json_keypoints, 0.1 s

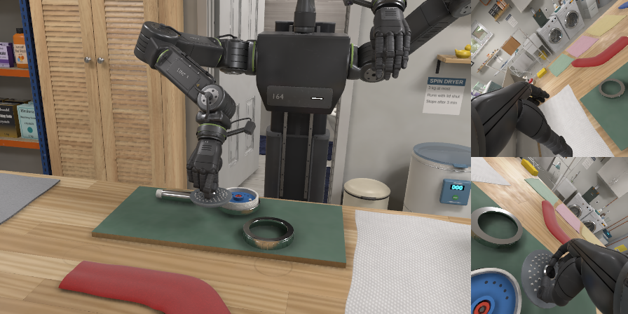R 616 -162 68, 0 0 -100, 100 -4 0, 11, tips 14 22 91, 15 54 92, 5 37 53, -8 35 48, -18 34 44. L 548 154 334, 0 0 -100, -100 0 0, 81, tips 13 10 103, 18 -89 104, 3 -90 105, -11 -90 102, -24 -88 86. Camera 1423 20 446, -93 -15 -33, -17 99 2
{"right": {"points": [615.6, -162.1, 187.5, 600.5, -161.8, 67.5, 631.2, -163.1, 67.6], "thumb": [14.3, 22.5, 90.8], "index": [15.1, 54.2, 91.7], "middle": [5.5, 37.4, 52.6], "ring": [-7.9, 34.7, 47.7], "little": [-17.9, 33.7, 43.7]}, "left": {"points": [547.8, 153.9, 454.2, 497.2, 154.0, 334.4, 597.8, 154.0, 334.1], "thumb": [12.6, 10.3, 103.3], "index": [17.7, -89.0, 104.3], "middle": [3.4, -89.5, 105.2], "ring": [-10.5, -90.1, 102.1], "little": [-23.7, -87.9, 85.7]}}

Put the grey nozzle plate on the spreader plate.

{"right": {"points": [567.7, -127.6, 185.7, 557.3, -127.5, 65.7, 577.3, -128.3, 65.6], "thumb": [15.0, 29.8, 88.2], "index": [16.6, 45.1, 88.1], "middle": [5.5, 37.5, 52.5], "ring": [-8.5, 35.2, 47.1], "little": [-17.9, 34.7, 42.7]}, "left": {"points": [547.6, 153.9, 454.2, 497.2, 153.9, 334.3, 597.8, 153.9, 334.2]}}
